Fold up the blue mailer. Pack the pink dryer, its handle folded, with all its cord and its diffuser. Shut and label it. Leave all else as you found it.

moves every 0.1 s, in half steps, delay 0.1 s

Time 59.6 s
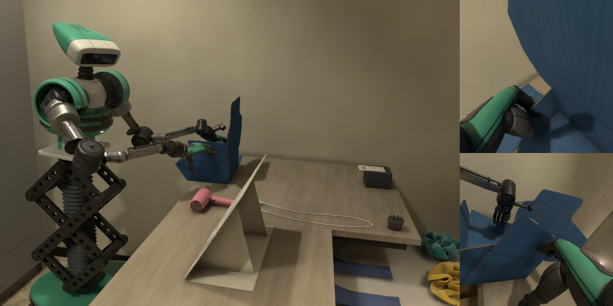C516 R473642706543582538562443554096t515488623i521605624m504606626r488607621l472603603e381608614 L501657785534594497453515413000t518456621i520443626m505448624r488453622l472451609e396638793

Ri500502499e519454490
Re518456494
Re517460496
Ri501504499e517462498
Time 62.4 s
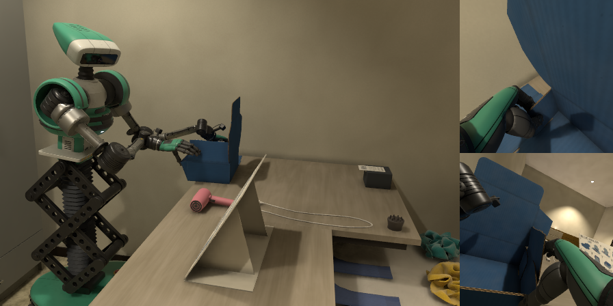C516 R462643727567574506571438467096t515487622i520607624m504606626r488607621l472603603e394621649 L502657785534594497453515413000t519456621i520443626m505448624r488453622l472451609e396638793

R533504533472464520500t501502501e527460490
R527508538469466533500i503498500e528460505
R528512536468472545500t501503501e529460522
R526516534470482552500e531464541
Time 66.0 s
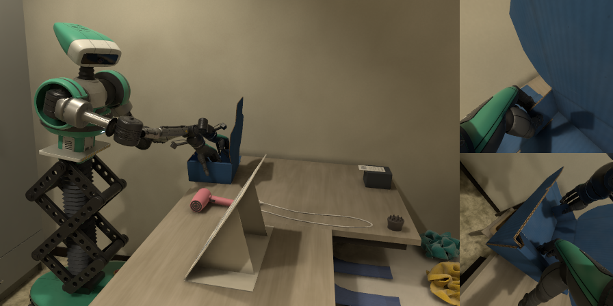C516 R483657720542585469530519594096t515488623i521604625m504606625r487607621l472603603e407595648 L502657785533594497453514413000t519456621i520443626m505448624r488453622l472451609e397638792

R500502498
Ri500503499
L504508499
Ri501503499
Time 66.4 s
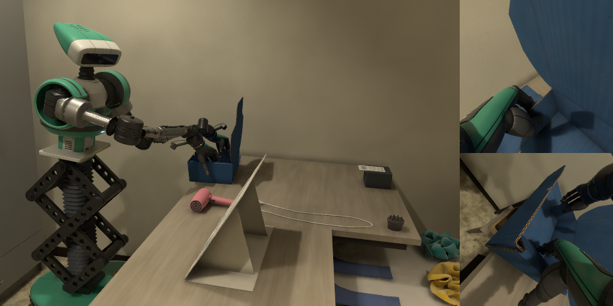C516 R483657720542585470529519594096t515488623i520605625m504606625r487607621l472603603e407595648 L502657785533594497453514413000t519456621i520443626m505448624r488453622l472451609e397637792

hold
Rt501505501m500498500r500497500l500499501
Rt503515502m500485501r500489502l500487506
Rt504527503m500484501r499484503l496487506
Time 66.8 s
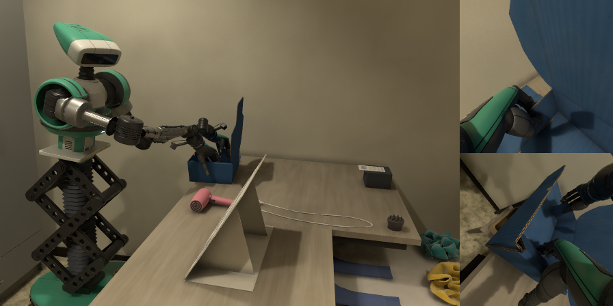C516 R483657720542585470530519594096t516493624i521606624m504602626r487603622l472600604e407595648 L502657785533594497453514413000t519456621i520443626m505448624r488453622l472451609e397637792

Rt503533502m498488502r496484502l496486506
Rt503534498i500502499m500499499r497484501l497486504
Rt503532495i501495502m501486499r499484500l498486503
Rt504532491i501485504m501484499r501485499
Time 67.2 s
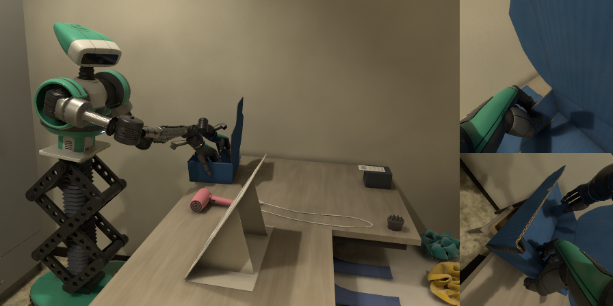C516 R483657720542586470529519594052t520531625i521604625m503594626r484585624l468581611e407595648 L502657785533594497453514413000t519456621i520443626m505448624r488453622l472451609e397637792

Rt503529490i503484504m500486500r501485498l500492501
Ri502484503m500495500r501485497l502494500
Ri501484501m500496499r501485497
Ri499484501m501494499l501497500
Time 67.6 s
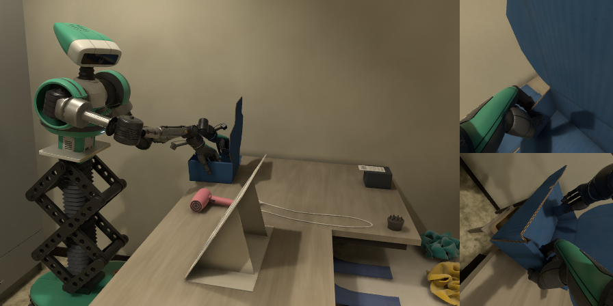C516 R483657719542585469529519594026t521542623i524585629m504582626r484576623l469572612e407595647 L503657785533594497453514413000t519456621i519443626m505449624r488453622l472451609e397637792

Ri499484500m500491498r501486497l501497499
Ri499484499r502486496l501497499
Rm500495499r503486496l501497499
hold
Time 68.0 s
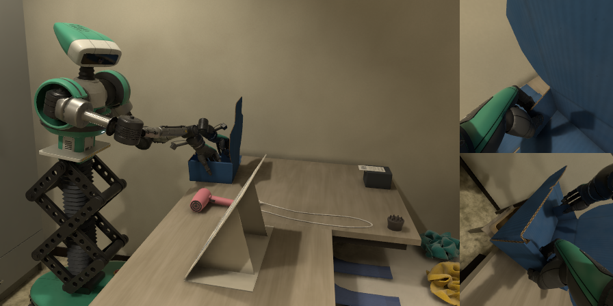C516 R483657719542586469529519594018t521542623i524576629m504574624r485570622l470568611e407595647 L503657785533594497453514413000t519456621i519443626m505449624r488453622l472451609e397637792

hold
R501502504500498500500t495505498i497472494r502497499l502493498
R501506502500496500500t497518491i496465490m500496499r502495499
R502508500500494500500t499529483i496460487m500492498r502494498
R504508499500494500500t502534481i497467488
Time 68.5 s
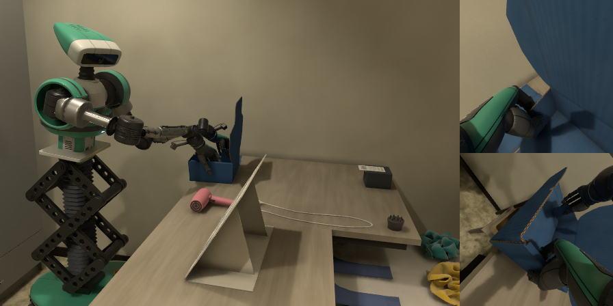C516 R483658720542586470527519594015t519539623i521568629m504571624r487566621l472562609e407595648 L503657786533594497453514413000t519456621i519443626m505449624r488453622l472451609e397637792

R504504499t503532482i499470489r500497499
R501504502502498500500t502530484m500499500
Rt500530483r500498500
R497508503500498500500t499529484
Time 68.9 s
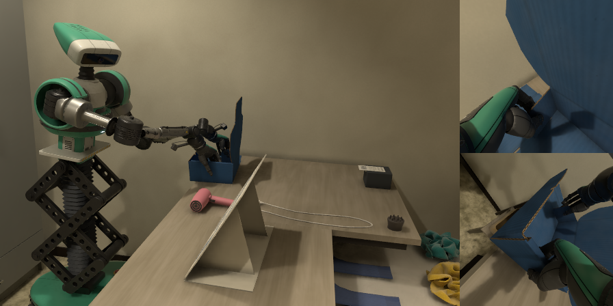C516 R484658719544586472525518595008t522541623i531563628m504565622r488563620l472561609e407595647 L503657785533594497453514413000t519456621i519443626m505449624r488453622l472451609e397637792

R498508501
R498508501500498502500
Rt501531483i488473489r500498500
R498508501500498502500
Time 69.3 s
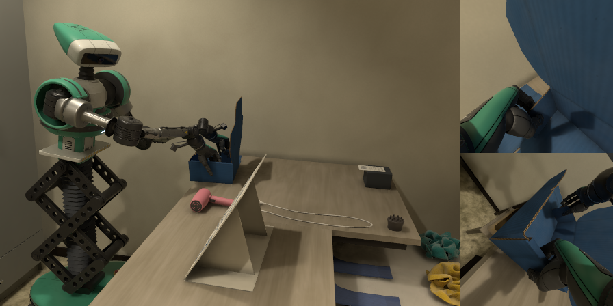C516 R484658719544585473525517595008t521541622i531563628m504566623r488562621l472561609e406596647 L503657785533594497453514413000t519456621i519443626m505449624r488453622l472451609e397637792

hold
R501506502502498500500i493472489r501497499
hold
Rt505531483r501496499
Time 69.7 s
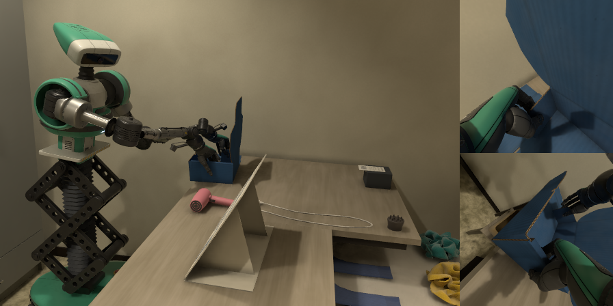C516 R484658719544586474524516596008t519541622i525564628m504566623r488563621l472561609e406596646 L502657785533594497453514413000t519456621i519443626m505449624r488453622l472451609e397637792

hold
R503506503502498500500
R502506500506494500500
R502506500513492499500t506531482
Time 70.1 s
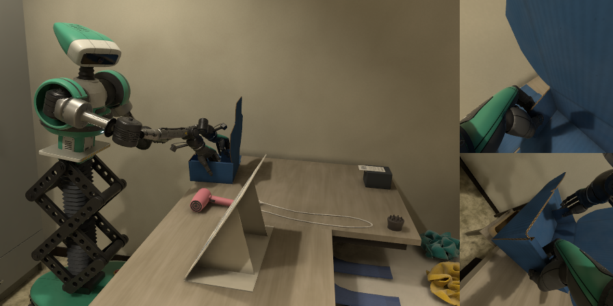C516 R484658719545586477523514596008t519541622i525564628m504566623r488562621l472561609e406597645 L502657785533594497453514413000t519456621i519443626m505449624r488453622l472451609e397637792

R502506499515490498500
R502506499517490498500t506529483
R502506500517490498500t506528484l501498500
R501504502517492498500t506527485r500495498
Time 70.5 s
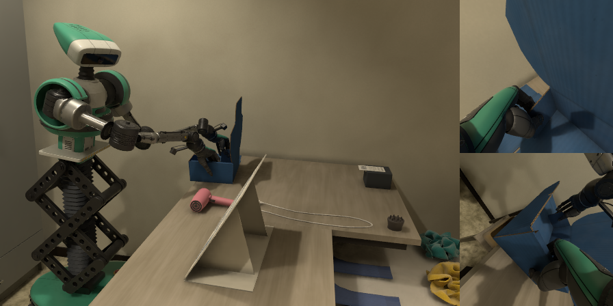C516 R484658719547587489516503599006t520543621i525564628m504566623r488563621l472562609e403599641 L502657785533594497453514413000t519456621i519443626m505449624r488453622l472451609e397637792

R501504502513494499500
hold
hold
hold
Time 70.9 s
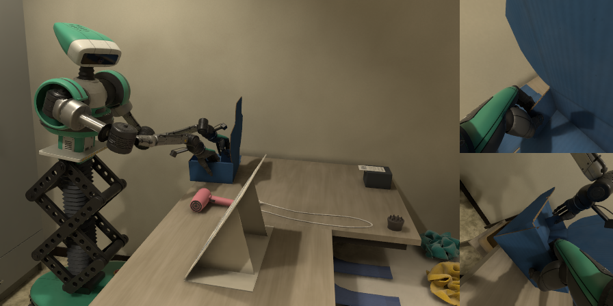C516 R484658719548587495513498599006t520543621i525563628m504566623r488563621l472562610e402600639 L502657785533594497453514413000t519456621i519443626m505449624r488453622l472451609e397637792

R501506504500502500500t506519491i494477492m500502501r500496498 Lt499486494i500513496m500503499
R501506502498502500500t506513495i494481494m500504502l500498499 L502504499t501500500i500501500m500501500
R504508501498504501500t504509497i496484495m500505501r500497499 Lt500501500i500499500m500499500r500499500l500499500
R505512497496504501500t503506498i499487496m500504501l500498499 L502502499t500501500i500499500m500498500r500498500l500498500
R505516495t501505498i500489497m500503500r501498499l500499500 Lt499502499i500498499m500497499r500497500l500497500
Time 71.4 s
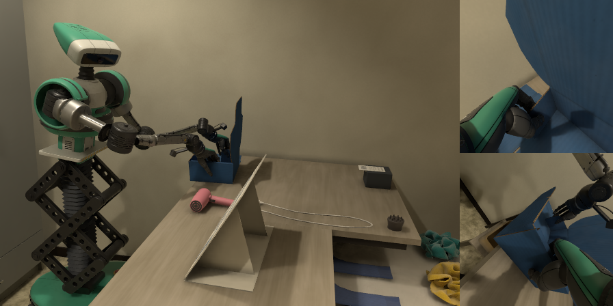C516 R484658719548588493514500599010t520541623i521562628m504570624r487562621l472561609e403600640 L502657785532595497453513413000t520458622i519441627m505448624r488452622l472450609e397637792

R504520493t500504499m500502501 Lt499502500i500498500m500497500r500496500l500496500
R504522493t500504499i500491498m500502501r500499500 Lt497512501i500490499m500490500r500487500l500487500
R504524493t499503499r500501500l500499500 Lt497518502i501486499m500487501r500483500l499482501
R501524494m500501500r499500500l501500500 Lt497522503i501485499m499482501r500480500l500478501
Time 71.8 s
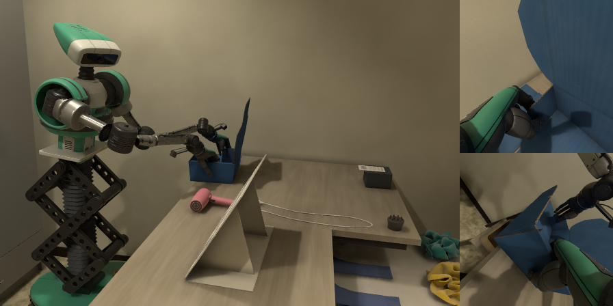C516 R484660719548587493515500599013t519538623i521561627m504573625r488561620l472560609e403601640 L502657785532595497453513413011t518464622i519435626m505441624r488444622l472442609e397637792

R501522494t500504499r500499500 L502498500t498521502i501485499m499481501r500482500l499482501
R500522494t500504499r500502501l500499500 Lt498520501i501485500m499484501r500480500l500479499
R500524494i500490497l500501500 Lt499520500i501484500m500482500r500478500l501484498
R500528494i500491497r500501501 Lt499519500i501483500m500480500r500479500l501485496
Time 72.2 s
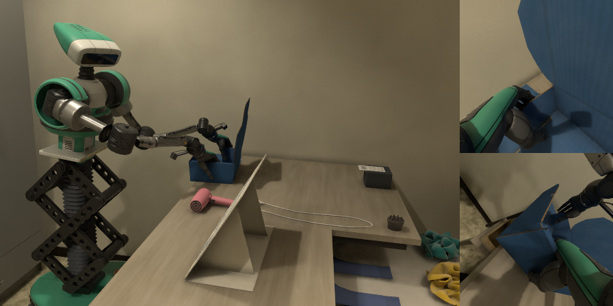C516 R484662719548587493515500599014t518537624i521561627m504573625r488562621l472560609e402602641 L502657785532595497453513413057t515490625i521415626m504420626r488419622l471415610e397637792

R500532492t498504499i500490497 Lt500517499i500486500m500478500r500480499l501487495
R500536492 Lt500513498i500490499m500483499r500488499l500489495
R500540492t498504499m500501500 Li500493498m500491499r500492500
R501542490r500499500 Lr500495500l500495498
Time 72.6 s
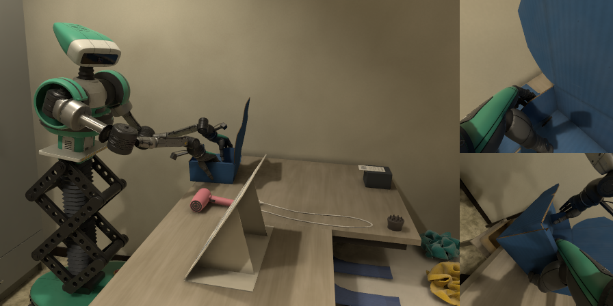C516 R484662720547588493516499599015t516536624i522558627m504573625r488563622l472561609e403602642 L502657785532595497453513413096t515510624i521398626m504396625r487397621l472400604e397637792

Lm500499500r500497500l500498499
hold
Ll500499500
R502530492
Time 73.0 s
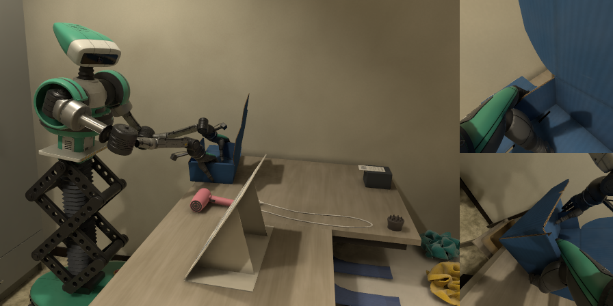C516 R484664719546588493515500599016t514535624i522557626m504574625r488562622l472561609e402603642 L502657785532595497453513413096t515512623i521399626m504394625r487393622l472397603e397637792

hold
hold
L506504500
L508504502
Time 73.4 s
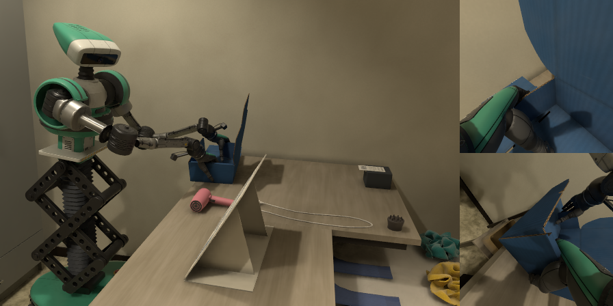C516 R484664720546588493515500599016t514535624i522557626m504574625r488562622l472561609e402603642 L502657785532595497453513413096t515512623i521399626m504394625r487393622l472397603e397637792

hold
hold
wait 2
R502528492t501505499
R502526492t501502499i500497499
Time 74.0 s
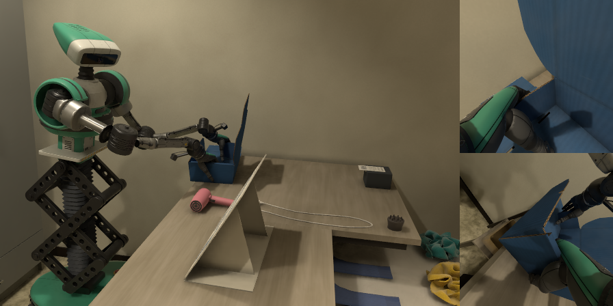C516 R484664720546588493515500599016t514535624i522557626m504574625r488562622l472561609e403603642 L503657785532595497453513413096t515512623i521399626m504394625r487393622l472397603e398637792

R504520493495502497500t500499500i500501500e502496500
R503510495490504498500m500501500r500501500l500501500
R504498499484508498500t500498500i500501500m500502500r500502500l500502500
R504484501480510497500t500498500i500501499m500503500r500503500l500503500
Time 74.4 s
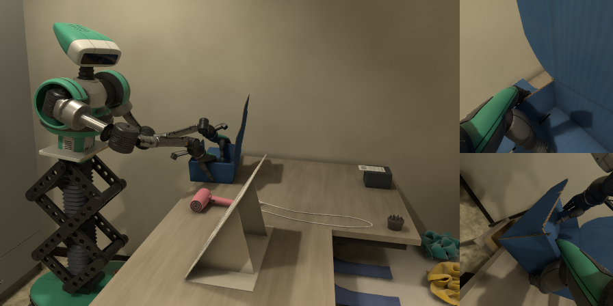C516 R484664719545588486518506598020t514532625i522560627m504575625r488563622l472562609e404600643 L503657786532595497453513413096t515512623i521399626m504394625r487393622l472397603e398637792

R505470505478512498500t500497500i500502499m500505500r500505500l500505500
R502466509480512499500t501489500i500513499m500508500r500509500l500510500
R500476506t501488500i499514498m500505500l500510500
R500490502494502499500t501488499i499511497m500502500
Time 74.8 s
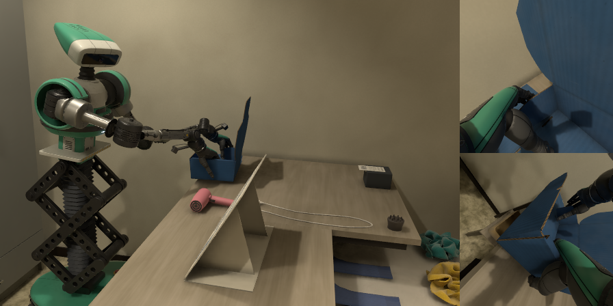C516 R484658720544586472525518595039t515523625i522573626m504582625r488571622l472571609e407596648 L503657785532595497453513413096t515512623i521399626m504394625r487393622l472397603e398637792

Rt501493499i498505497m500498500
Rt501500500i499502500m500495500
Rt500501500m500490500
Rt500509500i500497501m500499500r500503500l500503500
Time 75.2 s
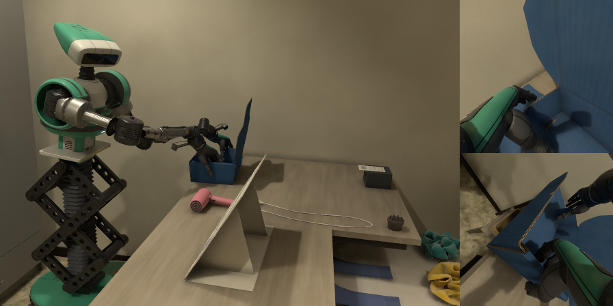C516 R485658720544585472525519595046t515518624i520579624m504579625r488573622l472574609e407595648 L503657785532595497453513413096t515512623i521399626m504394625r487393622l472397603e398637792

Rt500507499i501495500m500503500
R496502501t500507500i501494500m500503500r500501500l500501500
R494502500i500494500r500498500l500499500
Rr500498500
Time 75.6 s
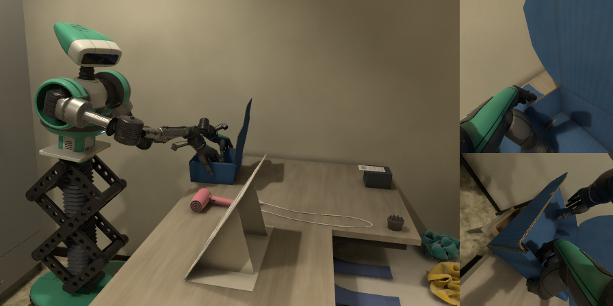C516 R484658720544585472524518595038t515524624i521576625m504579625r488574622l472576609e407595647 L503657785532595497453513413096t515512623i521399626m504394625r487393622l472397603e398637792

Rt500503500i500495500m500498500r500498500l501498500
Rt500504499i500495499r500498500l501498500
Ri500495499m500498500l500498500
hold
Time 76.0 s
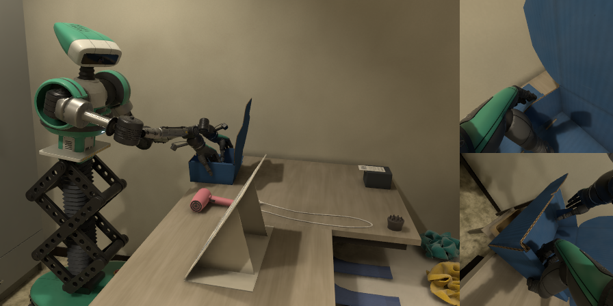C516 R484658720544586472524519595035t515526624i521574625m504577625r488572622l473574609e407595647 L503657785532595497453513413096t515512623i521399626m504394625r487393622l472397603e398637792

Rt501504500l500499500
Rt501505500i500496500m500499500 L500500500
Rt501507499i500494499m500498499r500499500l500499500
Rt501508498i500493499m500497499r500498500l500498500
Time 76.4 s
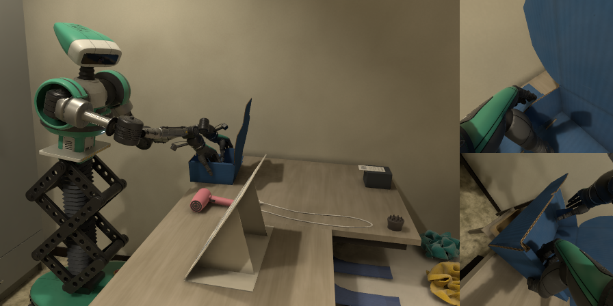C516 R484658720544586472525519595032t515527624i521573625m504576625r488571622l472573609e407595647 L503657785532595497453513413096t515512623i521399626m504394625r487393622l472397603e398637792

Rt501508498i500494499
Rt501504499i500497499m500499500
Rt501502500i500498500m500501501
Rt501500500i500499500
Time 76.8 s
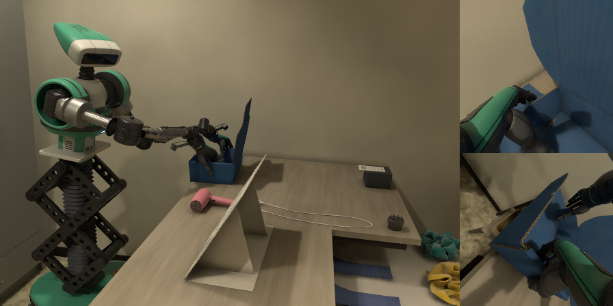C516 R484658720544585472525519595030t515527624i521571625m504574624r488569622l472571609e407595647 L503657785532595497453513413096t515512623i521399626m504394625r487393622l472397603e398637792

Rt501500500i500499500
Rt501500500i500499500
Ri499500500m500501500
Rt500500501
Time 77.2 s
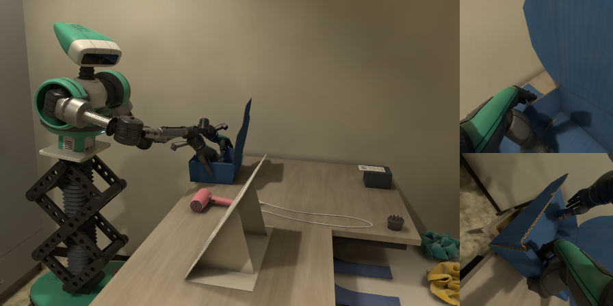C516 R484658720544585472525519595032t515526624i521572625m504575625r488569622l472571609e407595647 L503657785532595497453513413096t515512623i521399626m504394625r487393622l472397603e398637792

hold
Ri501500500
R505502495500502500500t501506499i501496500m500498500
R513502489
R517504482498504500500t501507498i500494499r500498500l500498500
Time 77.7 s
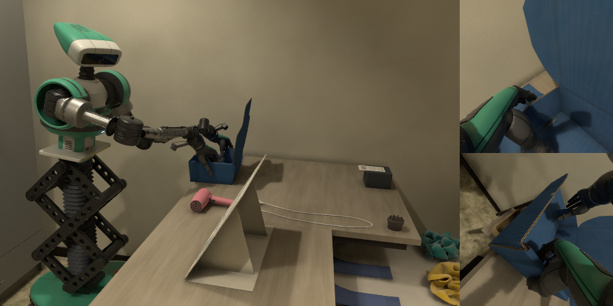C516 R484658720543586472525518595031t515527625i521572625m504575625r488569622l472571609e407595647 L503657785532595497453513413096t515512623i521398626m504394625r487393622l472397603e398637792

R517504482i499494499m500498500
R514504485500502500500r500498500
hold
Ri500495499
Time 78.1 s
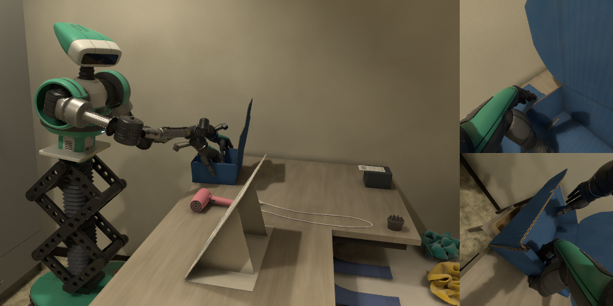C516 R487658717543586472526518595025t515530623i521570625m504572625r488567622l472570609e407595647 L503657785532595497453513413096t515512623i521398626m504394625r487393622l472397603e398637792

R500504498500500498500i500495499m500499500
Rt500504500i500494499l500499500
R501504496t501506499
R501504496502500500500
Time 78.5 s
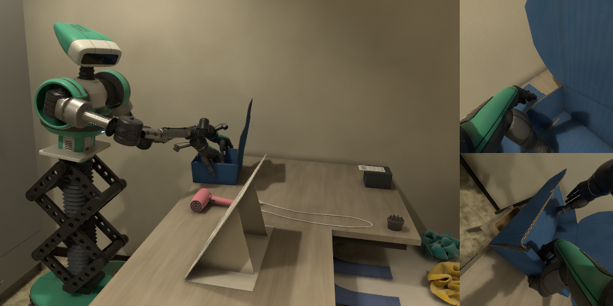C516 R487658717543586472526518595025t515530624i521569625m504572625r488567622l472569609e406596647 L503657785532595497453513413096t515512623i521398625m504394625r487393622l472397603e398637792

hold
R500504498502498499500i500494498m500499499
Rt501508498i500492498m500497499r500498500l500499500
R500504498504498499500t501509498i500491498
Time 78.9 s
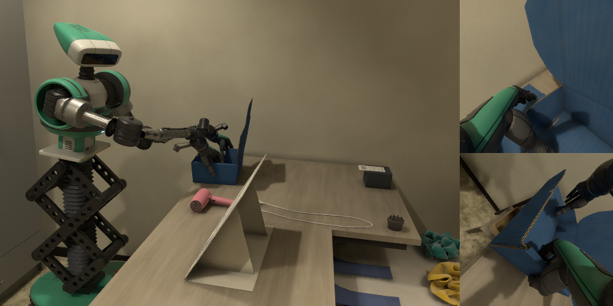C516 R487658717543586474525516595023t515532623i521568625m504571625r488567622l472569609e406596646 L503657785532595497453513413096t515512623i521398625m504394625r487393622l472397603e398637792

R501502496509494498500t502510498
R501502496516492496500t502511497i499491498m500499500
R501500496517490496500t502512497i499490498m500498500r500499500l500499500
R499502496517490496500t502512496i499489497
